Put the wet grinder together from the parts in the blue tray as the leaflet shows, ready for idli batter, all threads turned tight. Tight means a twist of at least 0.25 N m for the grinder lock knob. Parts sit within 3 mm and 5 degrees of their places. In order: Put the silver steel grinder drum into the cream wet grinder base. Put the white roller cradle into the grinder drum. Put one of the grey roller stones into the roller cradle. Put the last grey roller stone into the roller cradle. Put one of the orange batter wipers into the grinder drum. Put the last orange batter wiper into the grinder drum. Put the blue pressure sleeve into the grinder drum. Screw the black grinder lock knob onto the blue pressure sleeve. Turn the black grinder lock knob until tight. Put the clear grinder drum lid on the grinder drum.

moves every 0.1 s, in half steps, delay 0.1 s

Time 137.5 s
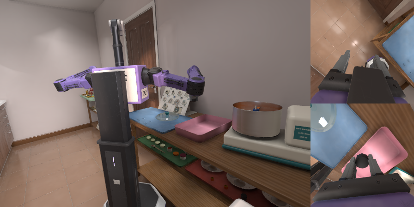C512 R573561543500600501600500501038e550524463 L356542650510594533596500471072e310516563

R619460379498484500500
R619460379498484500500
R619458381498484498500
R617458379498484498500
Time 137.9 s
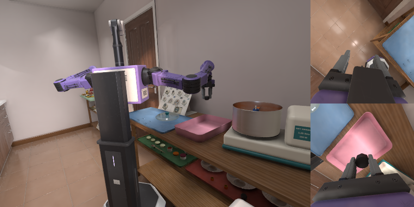C512 R592554523499600501600501510038e544519457 L356542650510594533596500471072e310516563

R612458375498484498500
R602460367500484498500
R588464357500484498500
R576472349498484498500
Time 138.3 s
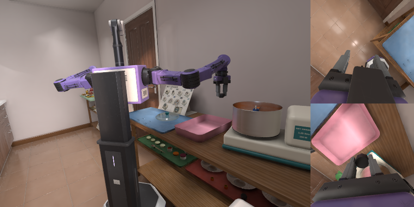C512 R609548502500600501598500519038e542511455 L356542651510594533596500471072e310516563

R566480341498486498500
R562488339498486498500
R560494337498486500500
R558500339498484500500
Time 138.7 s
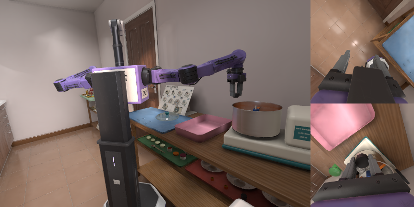C512 R619545477500600501596500527038e540506453 L356542650510594533596500471072e310516563

R556502341498486500500
R548514365498488498500
R533528404498492498500
R519534446
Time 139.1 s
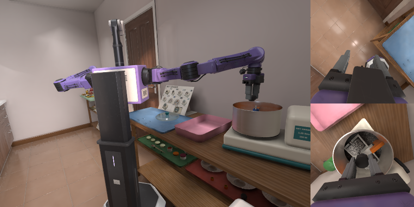C512 R627547454499600501594500533038e544503456 L356542650510594533596500471072e310516563

hold
hold
hold
R500500498
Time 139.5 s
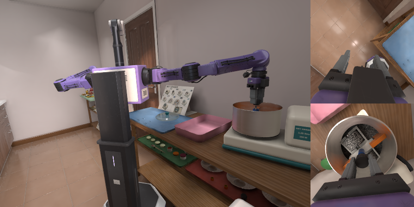C512 R628550451500600500594500534038e545504457 L356542651510594533596500471072e310516563

hold
hold
hold
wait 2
R496512500
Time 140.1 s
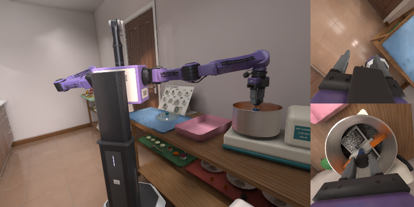C512 R628550451500600500594500534038e545504457 L356542651510594533596500471072e310516563

R496524498
R496532498
R498530498
hold
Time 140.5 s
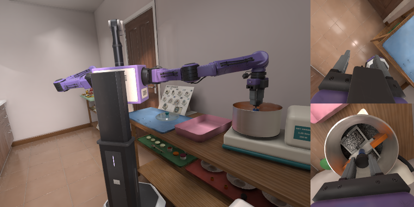C512 R627552451501600500594499534038e544505456 L355542651510594533596500471072e310515563

R502522500502500502500
hold
hold
hold
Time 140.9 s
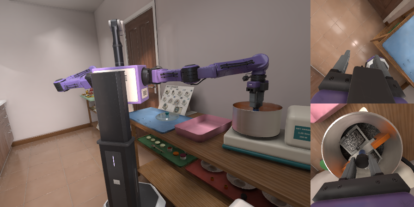C512 R627555451500600500594500534038e544507456 L356542651510594533596500471072e310516563

hold
R500504500500546500500
R500504500500594500500
R500504500500634500500
R500504500500646500500e506532504
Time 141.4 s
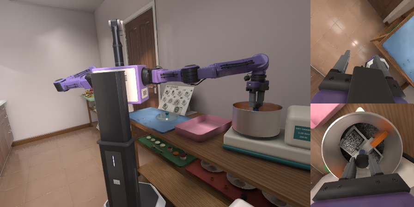C512 R627555451500600500600500506038e544509456 L356542650510594533596500471072e310516563

R502504500500650500500
R502504500500650500500
R502504500500652500500
R502504500500652500500
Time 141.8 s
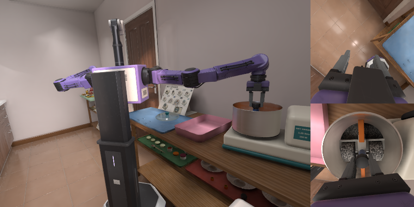C512 R627555451500600500572500431038e545513457 L356542651510594533596500471072e310515563

R502504500500652500500
R502504500500650500500
R502504500500650500500
R502504500500650500500
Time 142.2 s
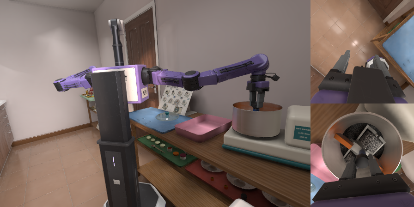C512 R627555451500600500496500400038e546517458 L356542651510594533596500471072e310515563

R500504500500652500500
R500504500500652500500
R500504500500652500500
R500504498500652500500
